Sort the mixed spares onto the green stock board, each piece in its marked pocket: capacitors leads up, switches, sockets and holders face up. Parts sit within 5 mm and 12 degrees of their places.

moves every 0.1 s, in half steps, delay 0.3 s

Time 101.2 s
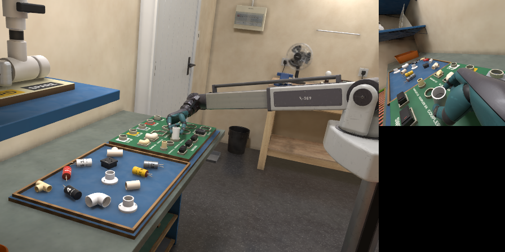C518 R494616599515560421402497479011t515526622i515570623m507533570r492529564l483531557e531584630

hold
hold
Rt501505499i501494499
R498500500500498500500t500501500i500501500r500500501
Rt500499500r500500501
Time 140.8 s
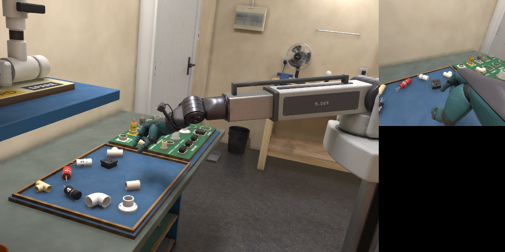C518 R465601501448582474455499589020t515521622i515575623m507536586r492531579l482532570e530559495

R502546487
R500526500
hold
hold
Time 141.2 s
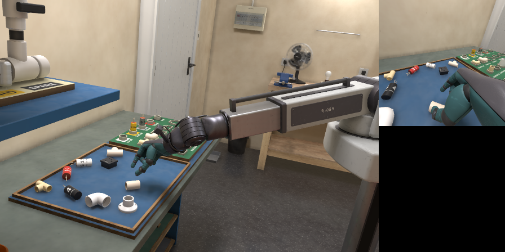C518 R466613487448582476457499590020t515521622i515575623m507536586r492531579l482532570e530569482

hold
hold
hold
R499500504
hold
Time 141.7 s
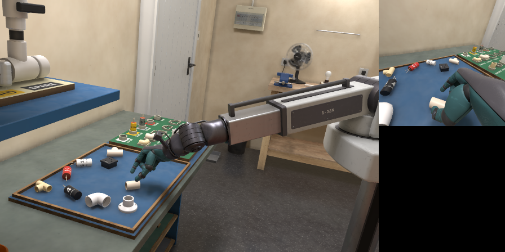C518 R466617486449582476457500590020t515521622i515575623m507536586r492531579l482532570e530572482

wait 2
R501512504500502500500
R501524504
R499534504
R498536502
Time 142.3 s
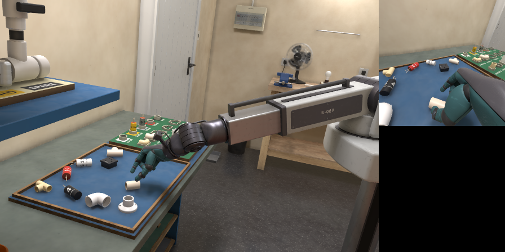C518 R466617487449582476457500590020t515521622i515575623m507536586r492531579l482532570e530572483

R498532502
R500524502
R498512502
hold
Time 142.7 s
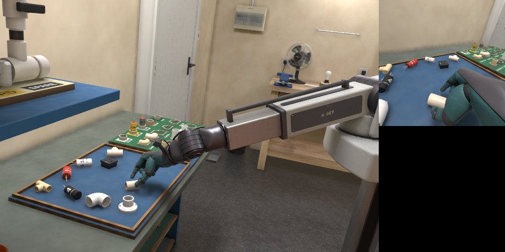C518 R466623487448582476458500591020t515521622i515575623m507536586r492531579l482532570e529577482

hold
hold
Rt499503500i500497500
Rt499505500i500496500
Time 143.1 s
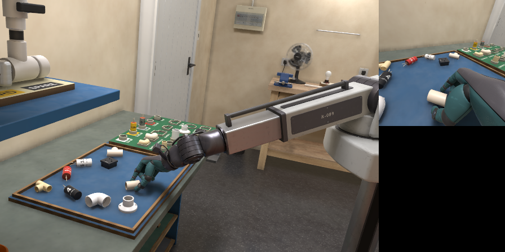C518 R466627487448582476458500591020t515521622i515575623m507536586r492531579l482532570e529580482

Ri500496500
Rt500504500i500496500
Rt500504500i500496500
R500500502t500504500i500496500
Rt500504500i500495500
Rt501502499i501497499
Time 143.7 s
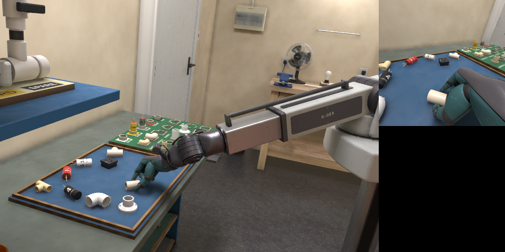C518 R466627487449582476458500591013t515525622i515571623m507536586r492531579l482532570e529580482

Rt501506498i501492499m500499498r500499497l500500499
Rt502511496i502489498m500498496r500499496l501499496
R498492502t501512496i501488498m500498496r500499496
R498478502t501514496i502488497m500498496r500499496l502499496
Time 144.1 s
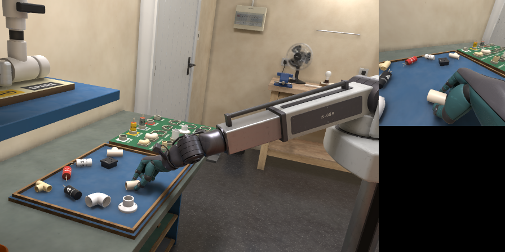C518 R467627487449582476458500591010t515527622i515567623m507536586r492531579l482532570e529580482

R500456508499500496500t501513497m500498496r500499496l501499496
R503434516503500493500i502487498m500499496r500499496l501499496
R507422535507498486500t501509498i501491499m500499496r500499496l501499496
R510418561511494475500t500507498i500492499m500499496r500499496l501500497
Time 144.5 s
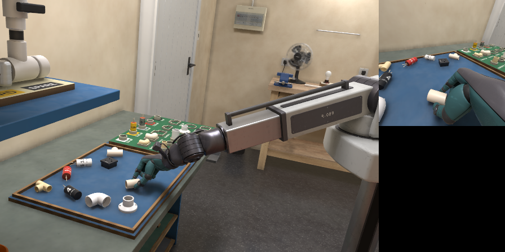C518 R466625487449582476458500591007t515528621i515566623m507534582r492530575l483531566e529578483

R513430587515492464500t501509498i501491499m500499496r500499496
R517452605520490459500t501511497i501490498m500499496r500499496l500500498
R518474613525490454500t501513496m500500496r500499496l500500498
R519490616527490454500t501514496i501488498r500500496
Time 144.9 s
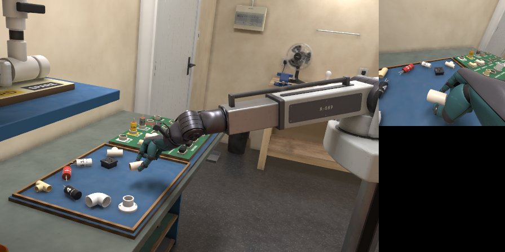C518 R468610494458588479456500590007t515528622i515566623m507533577r492529570l484530561e528563488

R519498615527490454500m500500497l500501499
R521502616529488453500
R519502615529488453500i502488498m500500498r500501497
R519502616532490455500
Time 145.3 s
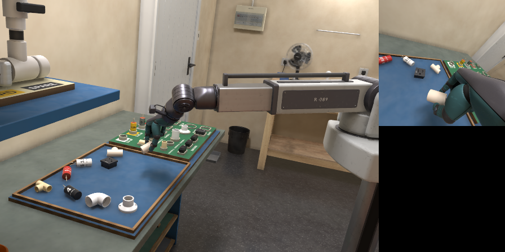C518 R473603517488599493450500586006t515528622i515566623m507532572r492528566l483530558e521551502

R521504616532490455500
R521506616534490456500
R521510616534490456500
R523516614535490458500
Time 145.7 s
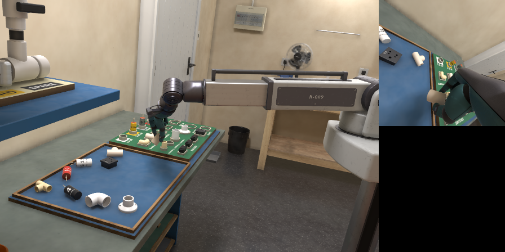C518 R479603542520597514443501582006t515528622i516565623m507532570r492529564l483531557e512551515

R521526606533490461500
R518540590530490467500
R511548567522494477500
R505548538514496487500
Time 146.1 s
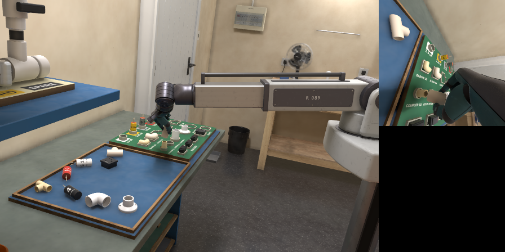C518 R485604566546581536437501578006t515528622i516565623m507532570r492529564l483531557e506558527

R501536516
R501516504
hold
hold
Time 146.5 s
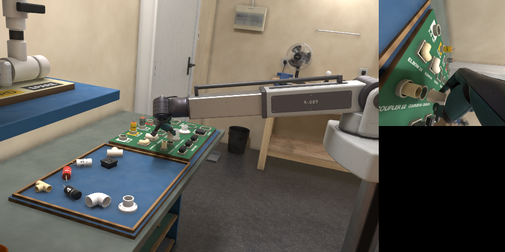C518 R488612581557565550434501575006t515528622i516565623m507532570r492529564l483531557e504571534

hold
hold
Rt503513496i501489498
R498502498
hold
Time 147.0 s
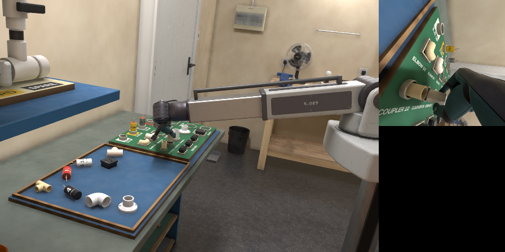C518 R488614581557564551433500575006t515528622i516565623m507532570r492529564l483531557e504573535

hold
R500500502
hold
R500500502500500498500t500514496
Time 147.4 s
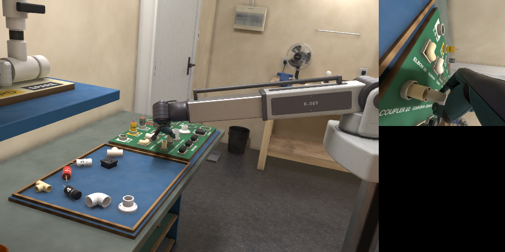C518 R488614581557564551433500575006t517527622i515565623m507532570r492529564l483531557e504574534

R499502504497500495500
R497506507495500493500
R497510507
R498510502
R500512500
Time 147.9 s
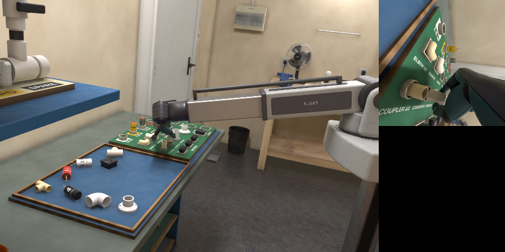C518 R488615581559564550433503575006t516528622i515565623m507532570r492529564l483531557e503573535

R500512500
R498512500
R498510500
hold
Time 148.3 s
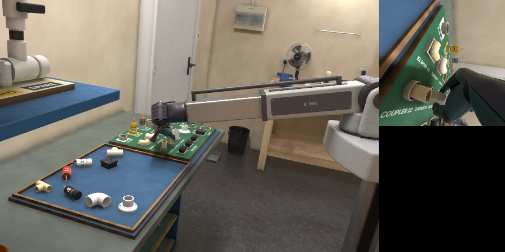C518 R488617582559563549433504575006t516528622i515565623m507532570r492529564l483531557e502575536

hold
R500500502500498500500t500510497i501492499
Rt500505499i500496500r500500499
R500500502500498500500t501500500i500501500r500500501l500500501
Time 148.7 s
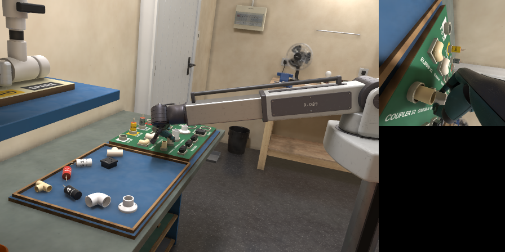C518 R488619582559563550433504575006t516528622i515565623m507532570r492529564l483531557e502577536

Rt501500500r499500500l499500500
Rt500499500r500500499l500500499
Ri500501500r500500499l501500500
Rt500498500i500502500l501500500
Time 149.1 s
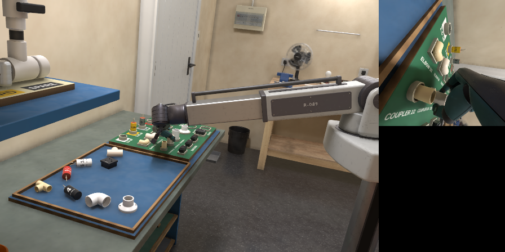C518 R488618582559563550432504574008t515526622i515567623m507532570r493529565l483531557e503577536

Rt500495499i500506500m500500503r500500502l500500502
R500488500t500494499i500507500r499501507l500500504
R498472498500502500500t500496500m500502510r499501506l500500507
R496454489498504500500t500499500m500501507l500501510
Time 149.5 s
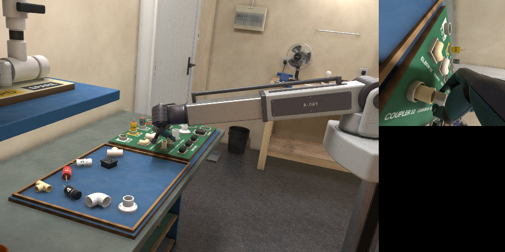C518 R488619582559563550432504574011t515525622i515568623m507532570r493529564l483531556e503577536

R493448475496504503500r500501503l500500506
R488464441495506507500m499501506r500501503
R482490412492510512500r500501503l500501502
R477504396490512512500r499501503l500501502
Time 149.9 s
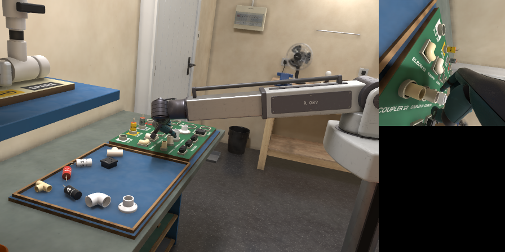C518 R488612580559564549434504575019t515520622i515575623m507533579r492530572l482531564e502572535

R477506394490512512500m500501503l500501502
R477506394491512514500m500501502r500500502l500501502
R477506394491512514500m500501502l500501502
R476508393491512514500m500502501r500500501
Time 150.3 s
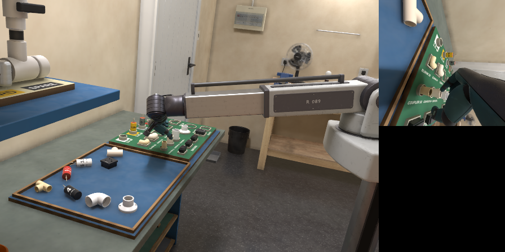C518 R484610562557571541438503579019t515520622i515575623m506534584r491531576l482532567e500566523

R476508393491512514500m500502501
R477508394491512516500m500501501l500500501
R479506394491512516500
R479508394493512514500
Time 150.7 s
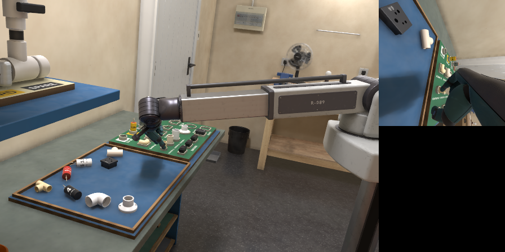C518 R479611539552579533445502583020t515520622i515575623m506536586r491531578l482533569e496565506

R479506396493512514500
R479506404493512514500
R484506418493510514500
R488510439496506509500
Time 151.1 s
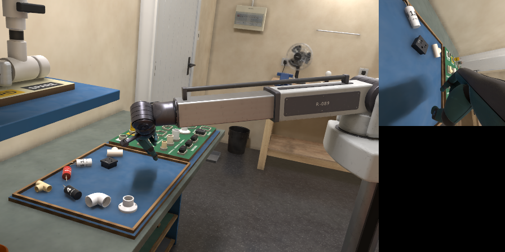C518 R475613516545586524452500588020t515520622i515575623m506536587r491531578l482533570e493564489

R491512463497504505500
R495510483
hold
R500500502
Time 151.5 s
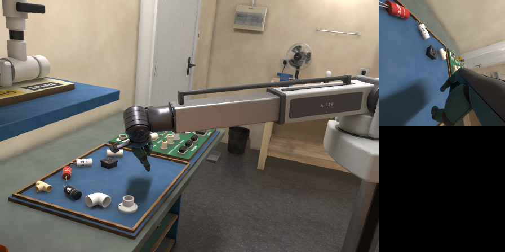C518 R471615500539590519457500590020t515520622i515575623m506536587r491531578l482533570e490564475

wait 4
R499498504
hold
hold
R500500502
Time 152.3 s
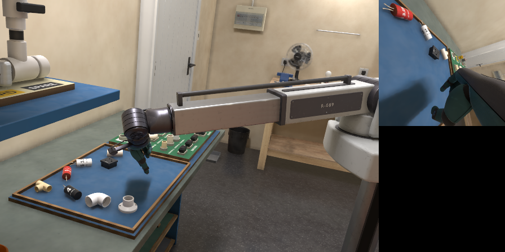C518 R471616498539590518458500591020t515520622i515575623m506536587r491531578l482533570e490565473

hold
B503499500
B511497500
B523494500
B534491500
B544488500
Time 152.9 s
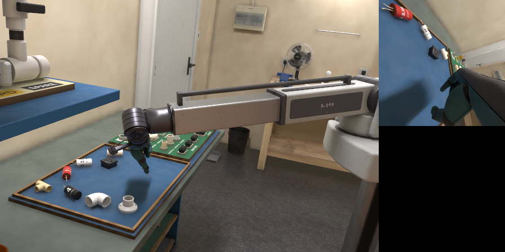C518 R471616498539590518458500591020t515520622i515575623m506536587r491531578l482533570e489565473

B552486499
B558484499
B560484499
B560484500
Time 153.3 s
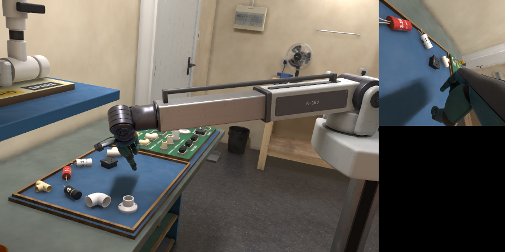C518 R458616503539590518458500591020t515520622i515575623m506536587r491531578l482533570e476565477

B557484500
B552486500
B544488499
B534491499
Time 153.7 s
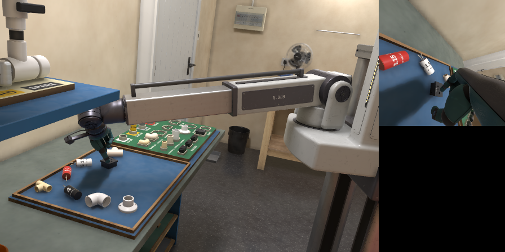C518 R433616511539590518458500591020t515520622i515575623m506536587r491531578l482533570e452565486

B522494500
hold
R504496499500500502500
hold
